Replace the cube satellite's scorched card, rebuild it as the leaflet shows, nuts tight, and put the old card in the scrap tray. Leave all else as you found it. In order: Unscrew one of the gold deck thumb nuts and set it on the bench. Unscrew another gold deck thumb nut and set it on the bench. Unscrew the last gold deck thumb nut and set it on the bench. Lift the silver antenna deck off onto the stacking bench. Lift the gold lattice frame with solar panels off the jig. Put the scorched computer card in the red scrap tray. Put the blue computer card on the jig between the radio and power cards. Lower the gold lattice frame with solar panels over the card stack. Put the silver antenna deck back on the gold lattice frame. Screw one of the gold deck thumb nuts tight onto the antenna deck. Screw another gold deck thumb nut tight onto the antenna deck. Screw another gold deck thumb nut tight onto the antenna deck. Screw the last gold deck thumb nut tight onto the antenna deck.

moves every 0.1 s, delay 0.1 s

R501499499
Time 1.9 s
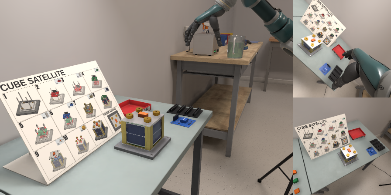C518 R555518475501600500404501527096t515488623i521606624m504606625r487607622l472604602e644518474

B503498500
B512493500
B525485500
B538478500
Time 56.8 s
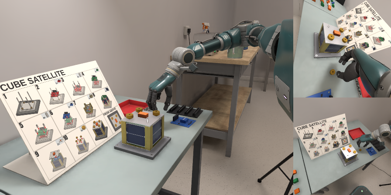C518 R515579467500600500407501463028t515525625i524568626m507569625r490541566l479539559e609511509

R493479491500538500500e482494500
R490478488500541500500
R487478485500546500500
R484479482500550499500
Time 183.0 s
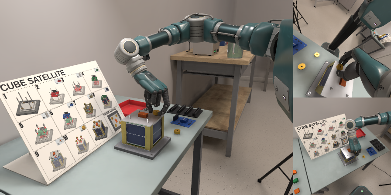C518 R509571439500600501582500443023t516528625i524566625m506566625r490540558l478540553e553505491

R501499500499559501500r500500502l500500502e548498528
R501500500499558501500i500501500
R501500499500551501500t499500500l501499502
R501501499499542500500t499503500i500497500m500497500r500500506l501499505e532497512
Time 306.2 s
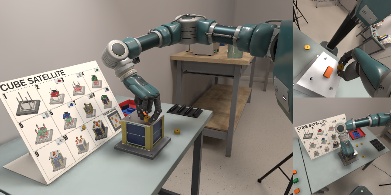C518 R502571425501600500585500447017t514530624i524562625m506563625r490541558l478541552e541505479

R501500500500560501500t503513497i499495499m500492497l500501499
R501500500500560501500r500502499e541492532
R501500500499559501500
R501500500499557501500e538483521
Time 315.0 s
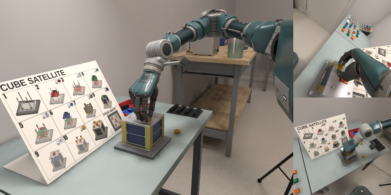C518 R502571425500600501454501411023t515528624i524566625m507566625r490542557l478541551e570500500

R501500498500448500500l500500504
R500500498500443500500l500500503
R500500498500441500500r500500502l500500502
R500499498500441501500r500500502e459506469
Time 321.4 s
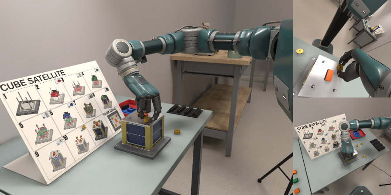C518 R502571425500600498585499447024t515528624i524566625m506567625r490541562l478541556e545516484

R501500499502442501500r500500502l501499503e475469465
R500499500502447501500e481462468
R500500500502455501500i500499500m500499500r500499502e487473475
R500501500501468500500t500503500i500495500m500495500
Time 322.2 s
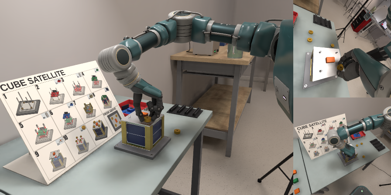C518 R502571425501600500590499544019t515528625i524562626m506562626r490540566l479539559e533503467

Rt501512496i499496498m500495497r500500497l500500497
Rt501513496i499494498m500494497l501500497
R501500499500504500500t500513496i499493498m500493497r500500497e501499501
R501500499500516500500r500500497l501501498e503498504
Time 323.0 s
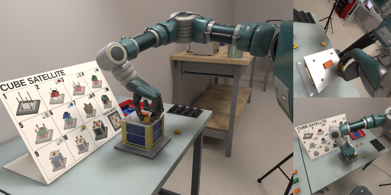C518 R502571425500600501600500498017t515530624i524562625m506563625r490540560l479540554e535503471

R500500500500560500500t501510497i499496499m499494498l500501498e527503534
R500500500500560500500t502511497i499495499m499493498e533498536
R500500500499560500500t502513496i499494498m499492497r499501498l500501499
R501500500499560501500t502512497l500501499e541495535
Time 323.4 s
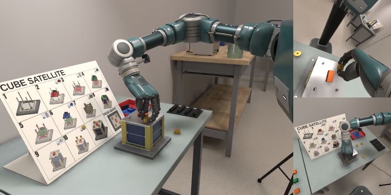C518 R502572425501600501565500424017t515531624i524562625m506563625r490541557l479541552e545504484

R501500500500559501500m500492497r500501499
R500500500500558501500i498494498r500502499e539485524
R500500500499555501500
R500500500500547501500
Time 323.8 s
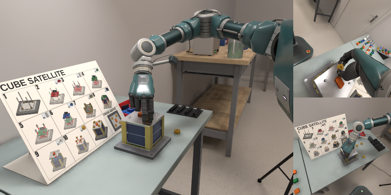C518 R502572425501600500489501401016t516531624i524562625m506563625r490543556l478542551e561501496

R500500500500538501500e516470500
R500500499500533501500
R500500499500530501500
R500499500501525501500
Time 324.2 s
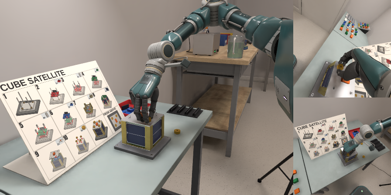C518 R502572425501600499440500420017t517531624i524562625m506562625r490543556l478542551e568489496

R501500500501522500500t499512496e496468482
R502500499501520499500e500493497
R502500499500521499500t499510497i499495499m500494498e503517511
R501500500500521500500t499508498i500496499m500495498e504528516
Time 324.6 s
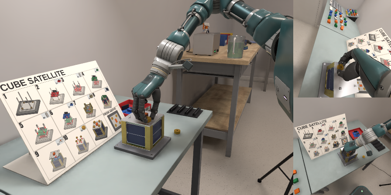C518 R502572425501600500418501442017t515531624i524562625m506563625r490543556l478542551e567477490

R502501499501530500500t500508498m500494498e499539517
R501501499501543500500t500510497i499494498e488546511
R501500499500549500500t501511497m499492497
R501500499500545500500t501512497i498494498m499491497
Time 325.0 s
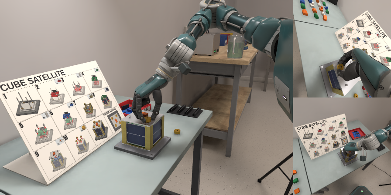C518 R502572425500600500401500487017t515531624i524562625m506563625r490543556l478542551e566491496

R501500499t500506498i499497499m500496498
R501499500501495500500t499500500i501500500m501501500
R502499500501470500500t500499500i501501500m501502500
R502499500500459500500t500499500i500502500m500502500e529496516
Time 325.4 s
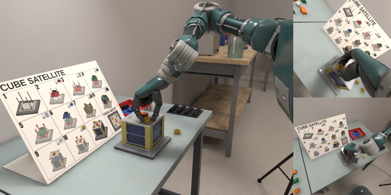C518 R502572425500600500400500506019t516529624i525563625m507564625r490543556l478542551e560494494

R501499499500456500500t499498500i499502500m500503500
R500498498500460500500t500499500m500502500e516486504
R500497498499465501500
R500497498499469501500i500498499
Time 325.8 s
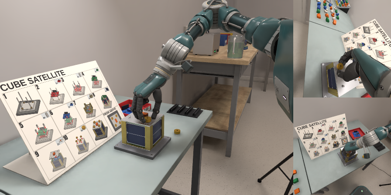C518 R502571425501600501412501452024t515528624i524567626m507567625r490543556l478542551e569491498

R500498499499471501500e504511505
R499499499500470500500e502529510
R500500499500467500500i500501500m500501500r500499501l500500501e498544510
R500500499500465500500r500499502e495544507
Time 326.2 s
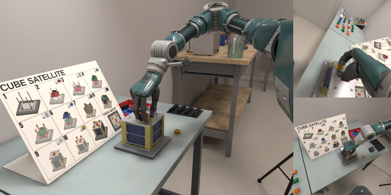C518 R502571425501600501440501420023t515528624i524566625m507567625r490543556l478542551e571494499

R501500499500460501500l500500501e489542501
R501500499500452501500l500499501
R500500498500445500500
R500500497500442500500r500500502l500500502e457511473
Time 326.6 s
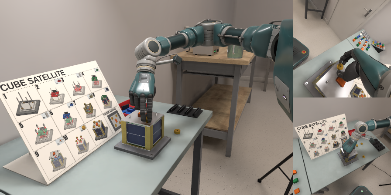C518 R502571425500600500495500400024t515528624i524567625m507568625r490542558l478541552e566510499

R500500497501441500500t499499500r500500503l501500502
R500499498501441501500m500499500r500500503
R500499498501441500500l500500502
R500499499501441500500r500500502l500500502e464490462
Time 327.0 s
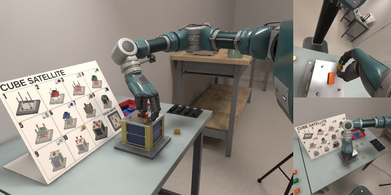C518 R502571425500600499570499428024t515527624i524567625m507567625r490542561l478541555e549514489

R501500499502441501500r500500502
R500499499502442501500r500500502l500500502e474478465
R500501498502446501500r500500502e479469466
R499500499502454501500
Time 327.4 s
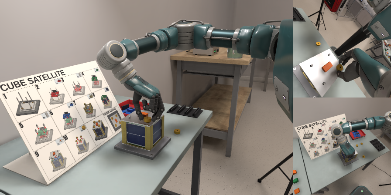C518 R502571425501600498600499501024t515527624i524567625m507567625r490542563l478541557e537510475

R501501500502465501500t500504501i500496501m500495500r500498503l501498502e492486484
R501502500501478500500
R500501500501489500500t500505500i500495500m500495500
R500501499501496500500t500503499i499498499m500499499
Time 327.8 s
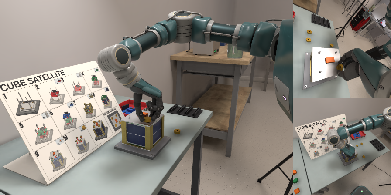C518 R502571425501600499590500543019t515529625i524564626m507563626r490540566l479539559e533503468

Rt501508497i499497498m499497498r500500498l500500499
Rt501512496i499495498m499494497r500500497l501500497
Rt501514496i499493498m500493497r500500497
R501499499500502500500t501508498i499495499m500495499r500500497l501501497
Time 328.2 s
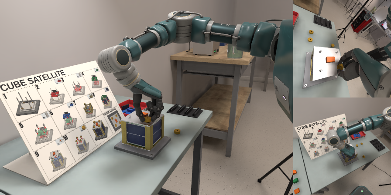C518 R502571425501600500590499544017t515531624i524563625m506563625r490540564l479539557e533503467

R501499499500514501500i499496499r500500497
R500500500500528501500r500500497l500500498e505503509
R500500500500543500500r500500497l500500498
R500500500500553500500t501509498i499495499m500495498l500500498e515505523
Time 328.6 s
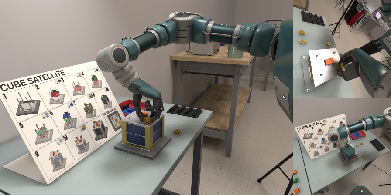C518 R502571425500600500598500521017t514531624i524563625m506563625r490540560l479539555e534504469

R501500500499559500500t501511497r500501497l500501498
R501500500499560500500t502512496i499494498m500494497l500501498e527504535
R501500500499561500500t502512496i499493498m500493497
R501500499500561500500r499501499l500501499e537499537
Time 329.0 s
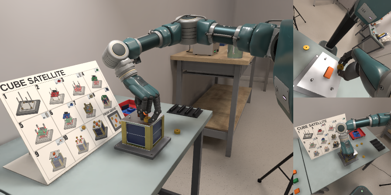C518 R502572425501600500583500444016t514532624i524562625m506563625r490541557l479541552e541506480

R501500500500560501500e540496535
R501500500500560501500r500501499e543490532
R501500500499559501500
R500500500499557501500e537482520
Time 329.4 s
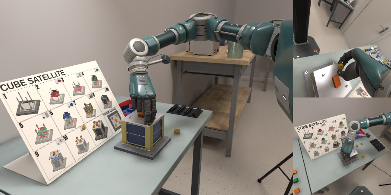C518 R502572425501600501513501401016t514532624i525563625m506563625r490542556l478541551e557504493

R500500500499549501500
R500500499500540501500
R500500499500534501500e510468496
R500499499500531501500
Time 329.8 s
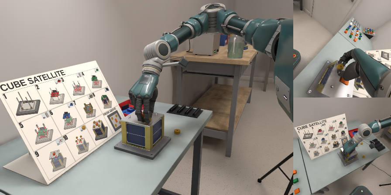C518 R502572425501600501451501413016t515532624i525563625m506562625r490542556l478541551e568495498

R501499499500528500500t501510497m500495498r499501499
R501500499500525500500t501512497i498493498e500478491
R502500498500524499500t501509498i498494498m500496498e502501502
R502500499500524500500t501508498i498495498e503519510
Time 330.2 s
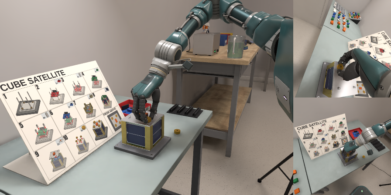C518 R502572425500600500422501437016t515531624i524562625m506562625r490543556l478541551e568482493

R501500499500527500500e500529511
R501501498500538500500t501509497i498494498m500495498e493542511
R501500499500548500500t501511497i498493498m500494498e481540501
R500500499500548500500t501512497i499492498
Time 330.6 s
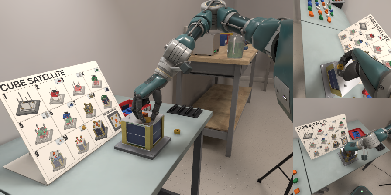C518 R502572425501600500403500478016t515532624i524563625m506562625r490543556l478541551e568492497

R500500499501537500500t501509498i499494499m500495499
R500499499501509500500t500503499i499498499m500499499
R501499499500482500500t500500499i500502500m500501500
R501499500500464500500t500500499i500503500m500502500e529500518
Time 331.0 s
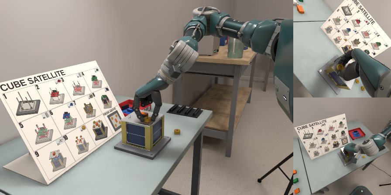C518 R502572425500600500401500511017t515530624i524563625m506562625r490543556l478541551e559498494

R502498500500457500500t500499500m500503500e528491513
R501498499500457500500i500501500
R500498498499461501500
R500498498499465501500
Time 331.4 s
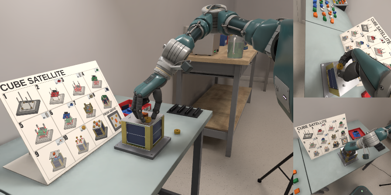C518 R502571425501600501410501456022t515529624i524567625m506565625r490543556l478541551e569496499

R500498499500467501500
R499498499500467500500e500517504
R500499499500466500500e498534506
R501500499499465500500r500499502l500499502e494542504
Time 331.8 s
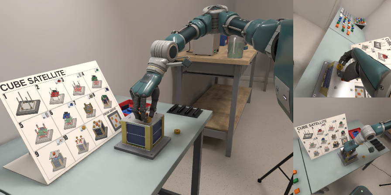C518 R502571425501600501439501420022t515529624i524566625m506565625r490543556l478541551e571497500

R501500498500460501500e486543498
R500500498500451500500t500499500m500501500l501498502
R500500498500444500500r500500502l501500502
R500500498500442500500l501500502
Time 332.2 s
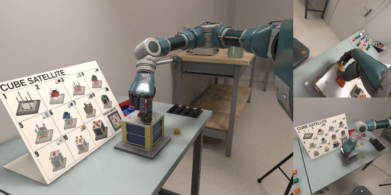C518 R502571425501600500495500400023t515528624i524566625m506566625r490542558l478540553e565512500

R501500498501441501500r500500502l500500501
R501500498501441501500l500500501e457500466
R500499498501441500500r500499503l500500502e459493463
R500499499502442500500r500498503l501499503e464490463
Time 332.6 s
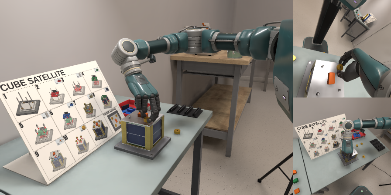C518 R502571425500600499570499428023t515528624i524566625m506566625r490542560l478540555e549516489

R500499499502442501500t500499500r500499503e469486464
R500500499502441501500r500500502e474475465
R500499499502445501500i500501500r500500502l500500502e479466467
R500500499502453501500r500500502e486466473
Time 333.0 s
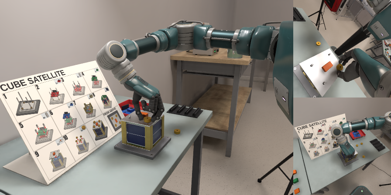C518 R502571425500600499600500501024t515527624i524566625m506566625r490540564l479539558e537511475

R501502500502466500500t500504500i500495500m501496500r500500502
R500501501501478500500i500495500
R500501500501489500500i499495500m500496500
Rt500501500i499499500m499500500
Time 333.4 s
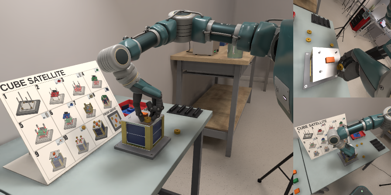C518 R502571425501600499590500543019t515529624i524564626m507563625r490540566l478539559e533502468

Rt501506498i499496498m500498499r500500498l501500499
Rt502512497i499494498m500496498r500500497l501500497
Rt502513497i499493498m500495498r500500497
R501500499500502500500i499492498m500494498r500500497l501500497
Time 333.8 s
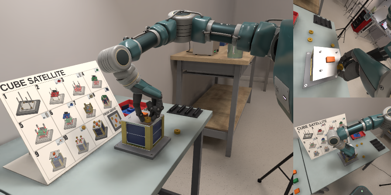C518 R502572425501600500590499544017t515531624i524563625m506563624r490540564l479539557e533502467

R501500499500513500500r500500497
R501500500500528501500r500500497l501501498e505502509
R500500500500543501500t502512496r500500497l500500498
R500500500500553500500e515505523
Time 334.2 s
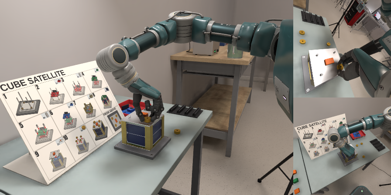C518 R502571425500600500598500520017t514531624i524563625m506562625r490540560l479540554e533503469

R501500500499559500500r500501497l500500498
R501500500499561500500e526503534
R501500500499561500500
R501500500500560500500r500501499l500501499e535500536
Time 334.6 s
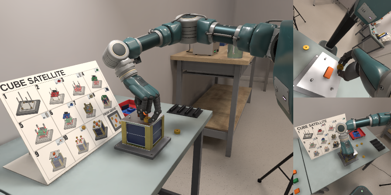C518 R502572425500600500582500443016t514531624i524563625m506563625r490541557l479540552e541505480

R501500500499560500500e541496536
R501500500499560500500
R501500500499559501500t503512497r499501499l500501499e543488528
R501500500500557501500
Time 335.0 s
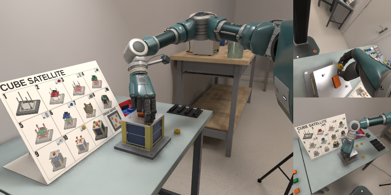C518 R502572425501600500514500401016t514531624i524563625m507563625r490542557l478541551e556503493

R501500500500549501500e527475510
R501500499499540501500
R500500499500534501500
R501500499500531500500e502457485
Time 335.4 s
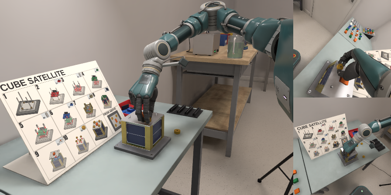C518 R502572425500600500451500413016t515531624i524563625m507562625r490542556l478541551e568494498

R501500499500527500500
R501500499500523500500e497468482
R502500498500521499500e500493496
R502501498500521499500e503515510
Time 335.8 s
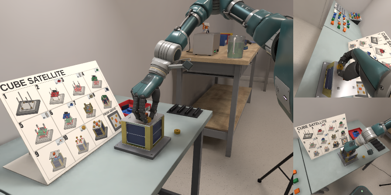C518 R502572425500600501423501436016t515531624i524563625m506562625r490542556l478541551e567477490

R502501499500522500500e503526515
R502501498500530500500e500538517
R501501498501542500500e489546512
R501500499500548500500e478539499
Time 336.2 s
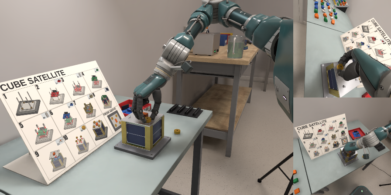C518 R502572425501600500405501468016t514531624i524563625m506562625r490542556l478541551e568486495

R500500499500546500500
R500500498500528500500t501507498i499495499m500497499
R501500499501498500500t500501500i500499500m499500500
R501499500501473500500t501500500i500502500m500501500e522500514
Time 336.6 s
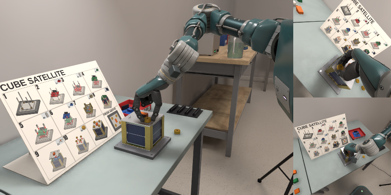C518 R502572425500600499401500516017t513530624i524562625m506562625r490542556l478541551e559496493

R502499500501460500500t501499500i500503500m500502500e529494516
R502499499500456500500t500499500i500502500m501503500e525488510
R501498498500459500500
R500497498499465500500m500501500
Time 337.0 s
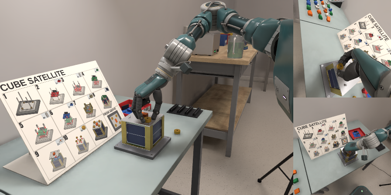C518 R502572425501600501407501463022t515529624i524566626m506566625r490542556l478541551e568493498

R499498499499469500500
R499498500500471501500e504511505
R500499500500469501500t500499500i500501500r500498502l500499501e502530509
R501500500500467500500m500501500r500498506l501498505
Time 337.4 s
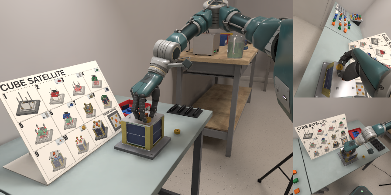C518 R502571425500600501431501428022t515529624i524566626m506566625r490542556l478541551e570491498

R500500499500466500500t500499500r500500505l501499504
R500500498500461501500r500500503
R501500498500453500500r500500502l500500502
R501500498500446500500t501499500r500500502e467518483
